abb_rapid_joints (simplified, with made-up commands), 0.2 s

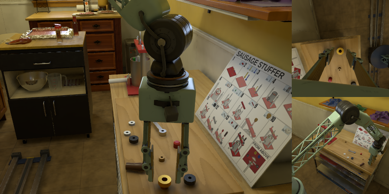R joints 29 48 89 0 43 -104, 787 -420 929, 0 0 -100, -97 25 0, 56. Torso joints 147. Base. Camera 656 -946 1378, 14 90 -41, 99 -16 -1
MoveAbsJ [29.0,47.7,88.9,-0.2,43.5,-104.1], v10, fine, tool0;
g_MoveTo 55.7;
Set_torso [147.0];
Set_base [0.0,0.0,0.0];

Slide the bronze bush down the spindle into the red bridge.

MoveAbsJ [29.0,48.5,89.2,-0.2,42.4,-104.1], v80, fine, tool0;
